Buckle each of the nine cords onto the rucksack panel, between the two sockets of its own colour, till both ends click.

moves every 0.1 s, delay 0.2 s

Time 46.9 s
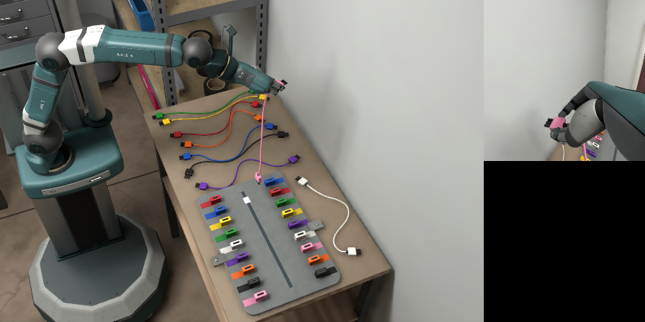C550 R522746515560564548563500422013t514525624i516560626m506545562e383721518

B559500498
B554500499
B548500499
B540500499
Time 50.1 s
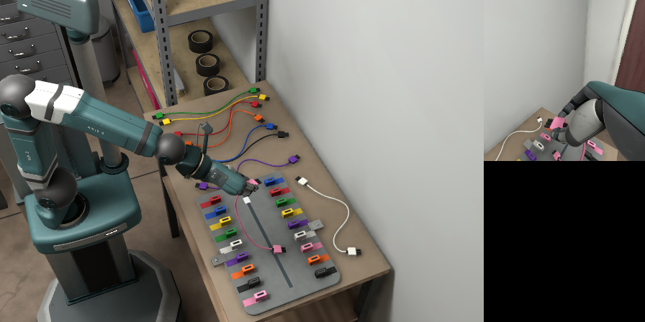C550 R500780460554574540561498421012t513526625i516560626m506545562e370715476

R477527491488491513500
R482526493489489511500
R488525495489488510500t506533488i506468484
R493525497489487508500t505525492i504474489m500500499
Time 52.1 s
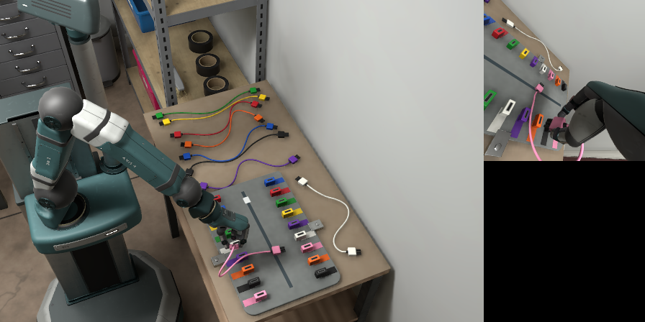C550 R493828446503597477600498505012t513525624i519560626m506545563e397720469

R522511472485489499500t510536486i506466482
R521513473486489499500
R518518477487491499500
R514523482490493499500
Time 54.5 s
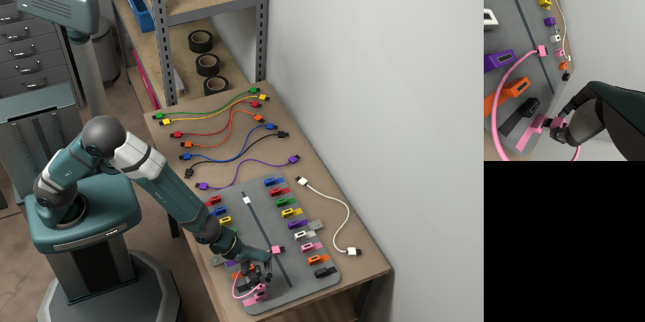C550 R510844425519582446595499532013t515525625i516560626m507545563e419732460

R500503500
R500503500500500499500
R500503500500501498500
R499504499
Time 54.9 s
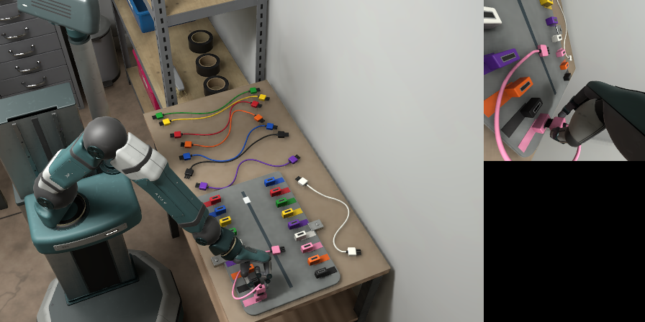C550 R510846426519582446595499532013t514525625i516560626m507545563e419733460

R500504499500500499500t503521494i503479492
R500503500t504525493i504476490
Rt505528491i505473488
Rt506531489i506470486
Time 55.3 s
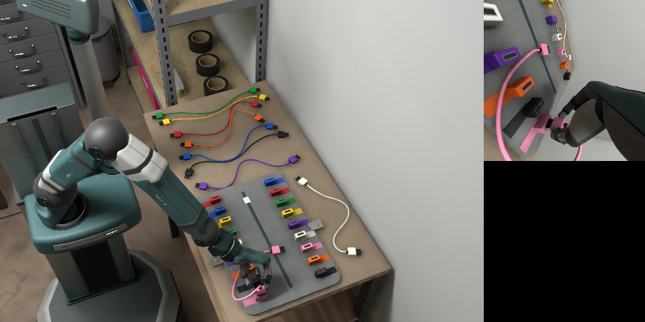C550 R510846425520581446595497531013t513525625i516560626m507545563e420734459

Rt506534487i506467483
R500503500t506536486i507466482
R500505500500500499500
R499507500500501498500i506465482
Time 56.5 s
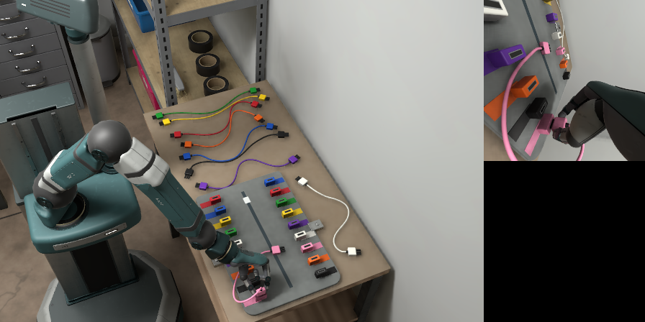C550 R509849425525580445595491530011t510527624i516560626m507545563e422735458

Rt507516497i503483494
Rt506514497i502484495
Rt507514497
R501512499t507517497i503481494
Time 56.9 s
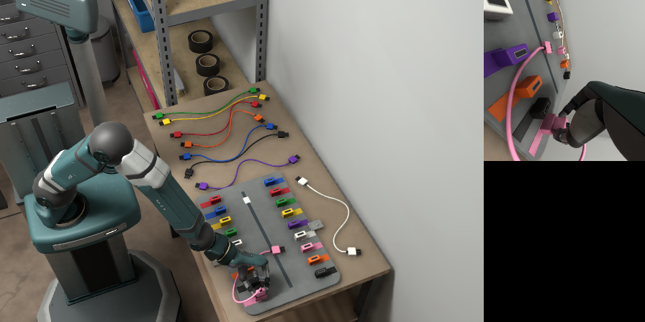C550 R509850425526579445595489529012t509527624i515561626m507545563e423736458

R501511499t504511498i502487496
R499507498501501501500t501503500i500497499
R498504498t500498500i500501500
R499503498t500496500i500503500
R499501498t501492500i500507499m500500501
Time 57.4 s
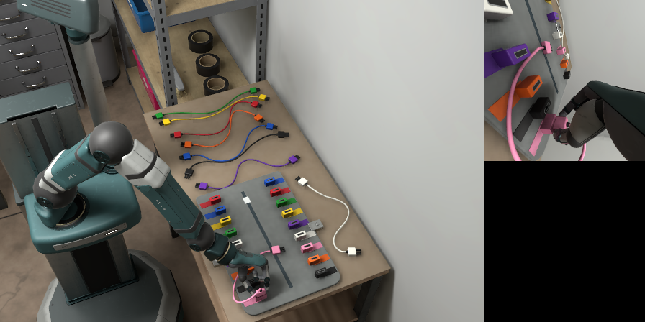C550 R509850425526580445595489529012t509527624i515563627m507545563e423736458

R500499498t503490500i500513498m500498504
R499495501t504496501i500513498m500497506
R496488506500499500500t504499501i500506500m500498508
R494481510501500499500t503502500i500500501m500500506
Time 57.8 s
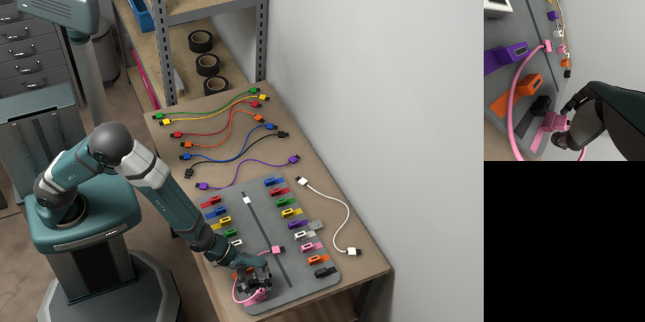C550 R509850424525580445595490528025t511518624i515573625m507544565e422736458

R495478511506503498500t502501500i500497501m500501505
R499479510510506496500
R503484507512509495500t501500500
R504489504514510494500m500500501
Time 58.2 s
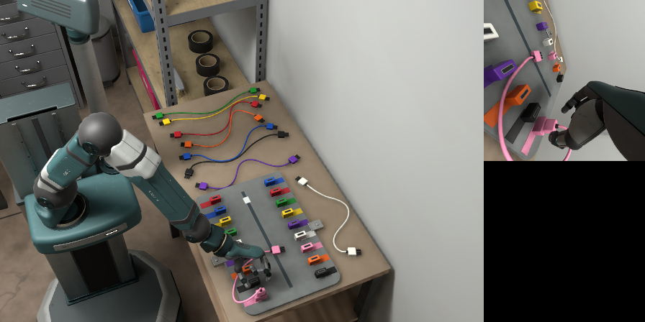C550 R507842429526582449596486525025t514519624i515575626m507543573e417731461

R505492502514511494500
R506493501514511494500
R506493501514511494500
R506494501514510494500
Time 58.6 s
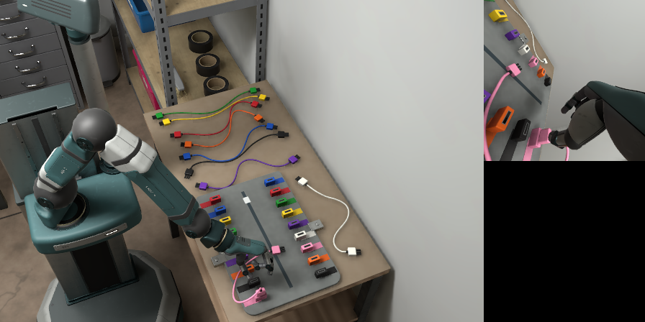C550 R509837431526589463596474507025t515520624i515575626m507543574e414729462

R506494500514510494500
R506494500514510494500
R505494501514510493500
R505494501514510493500
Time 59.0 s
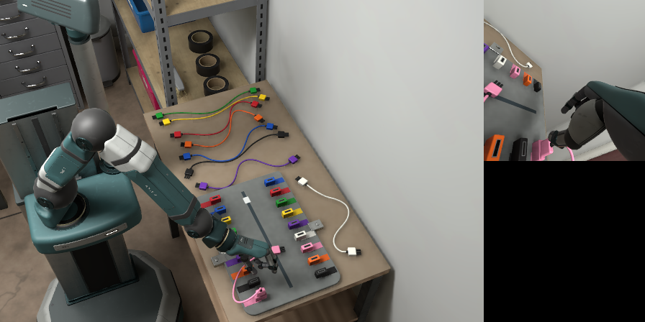C550 R512835432530593478593466485025t515520624i515575626m507543574e413728462

R505495500514510494500
R505495500515510494500
R505494501515510494500
R505494501514509493500
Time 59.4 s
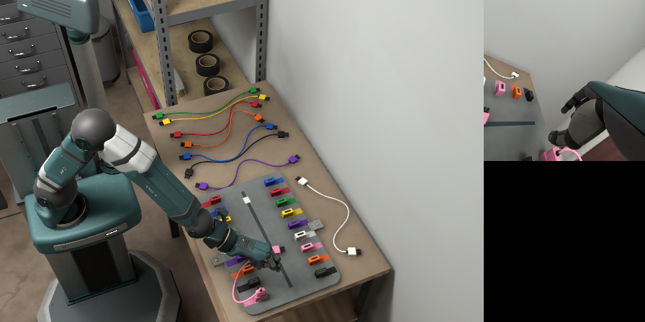C550 R514832433537593493586463464025t515520624i515575626m507543574e413728462

R505495501514509493500
R505496500514509494500
R505495500513508494500
R504496501512507495500
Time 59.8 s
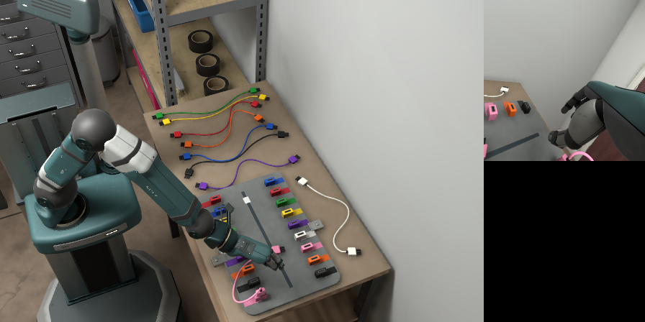C550 R517830434546588507576465444025t515520624i515575626m507543574e413729461

R503497501509505496500
R502498500506504497500
hold
hold
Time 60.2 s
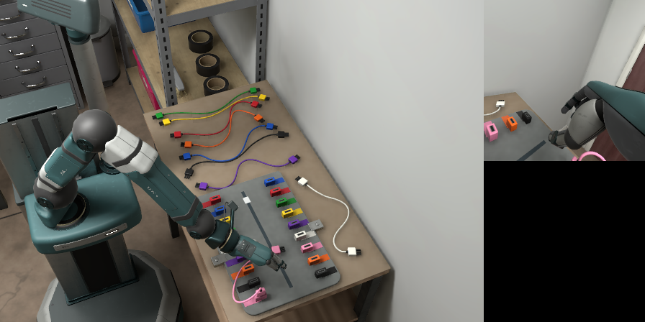C550 R519828434553583516567470432025t515520624i515575626m507543574e414729461

hold
B495500500
B484500500
B469500499
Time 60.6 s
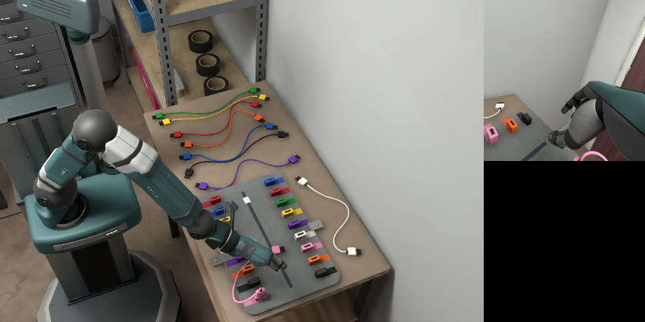C550 R519828434554583517566471431025t515520624i515575626m507543574e414729461

B456500499
B447500499
B442500499
B441500499
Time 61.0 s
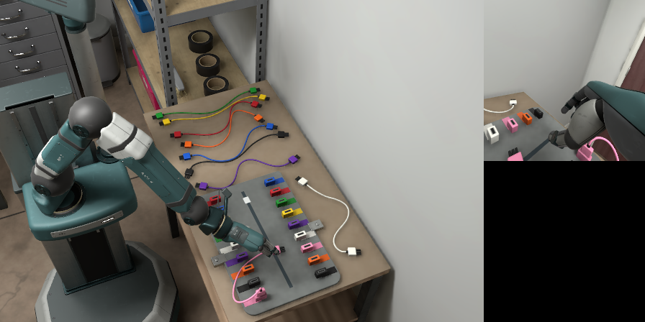C550 R514828448554583517566471431025t515520624i515575626m507543574e410729472

B443500500
B449500500
B459500499
B471500499
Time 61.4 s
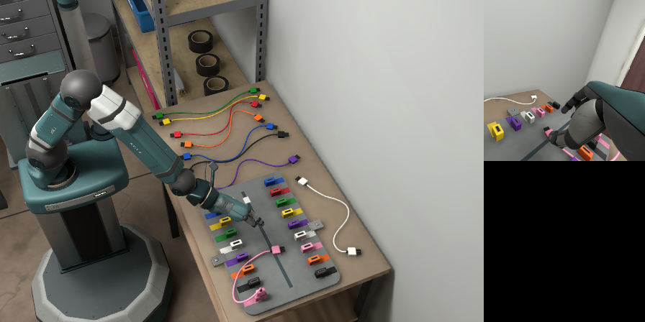C550 R504828471554583517566470431025t515520624i515575626m507543574e400729495

B486500500
hold
hold
hold
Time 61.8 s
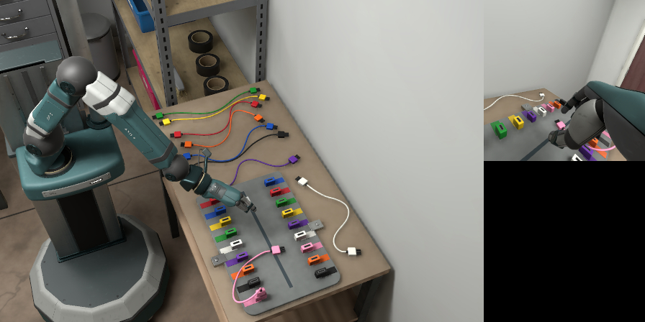C550 R500828481554583516566470431025t515520624i515575626m507543574e395729508

hold
hold
hold
R501503496502502499500
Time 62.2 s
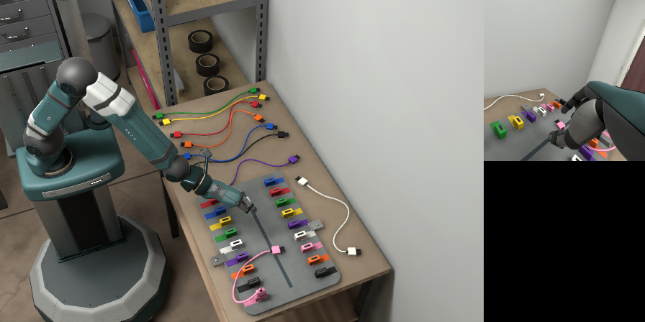C550 R500828480554583517566470431025t515520624i515575626m507543574e395729508

R502507492505504498500
R504512487507506497500
R505514484509508496500
R506516481511509495500
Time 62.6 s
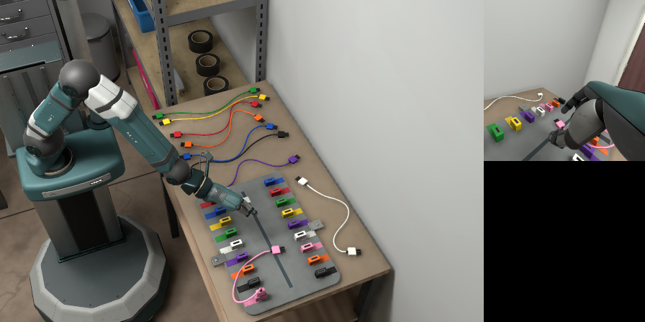C550 R501830478556581518563473427025t515520624i515575626m507543574e397730507

R507518480511510494500
R507519479512510493500
R506519478512510494500
R506519478512510494500
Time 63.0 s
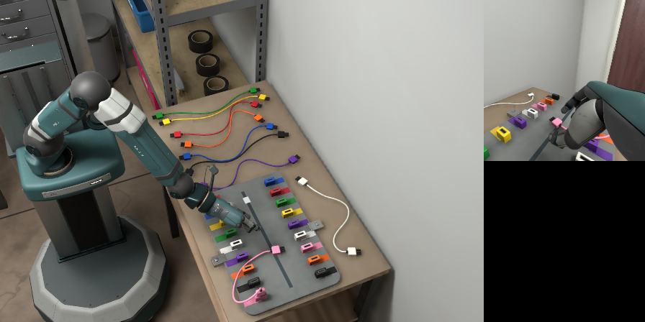C550 R504837470565573522550481415025t515520624i515575626m507543574e403736502

R506519479511510493500
R506517481510509494500
R505514483509507495500
R503511486507506496500
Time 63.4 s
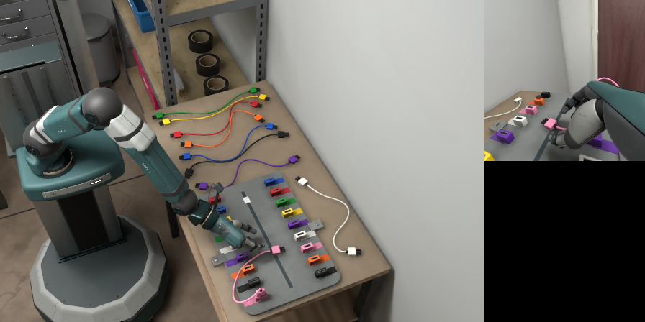C550 R508845462575562524536493407025t515520624i515575626m507543574e410744496

R502508490505504497500
R501504495
hold
hold
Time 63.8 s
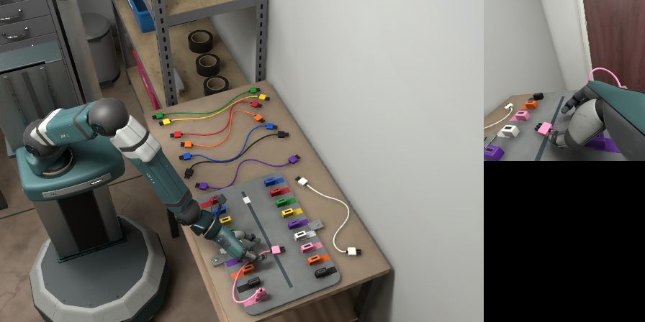C550 R510849457580555524528500404025t515520624i515575626m507543574e413749493

R506505502
R512511504500499499500
R515513505500498499500
R515511505
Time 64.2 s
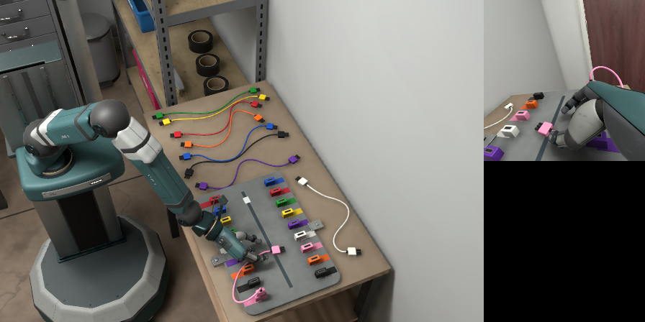C550 R511851457580555524529500404025t515520624i515575626m507543574e414751493

R513508504500499500500
R511507504500499500500
R509505503500499500500
R507505502
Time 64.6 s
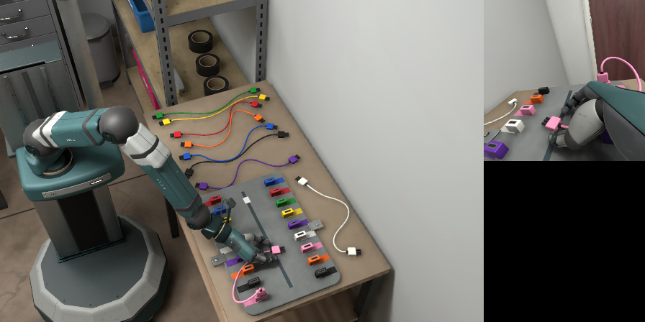C550 R518855459580555526531500405025t515520624i515575626m507543574e418757493

R504502501
hold
Rt500504500i500493499
hold
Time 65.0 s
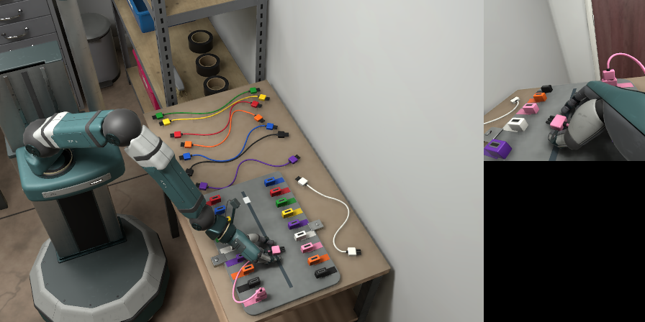C550 R520856460579555527532500405025t515520624i515575626m507543574e420759493

Rt500504500
R500501500500500500500t499504500i500496500
Rt499504500i500496500
Rt499504500
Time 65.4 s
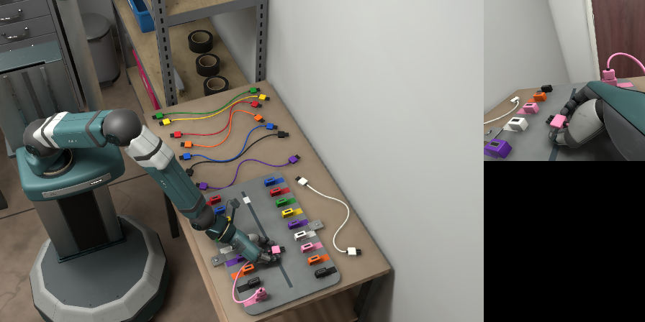C550 R520857460579555527532500405018t516523624i515569625m507543574e420759493

Rt499504500i500496500
Rt499505500i500496500
Rt499500500i499500500
Rt500512497i501489497m500500499
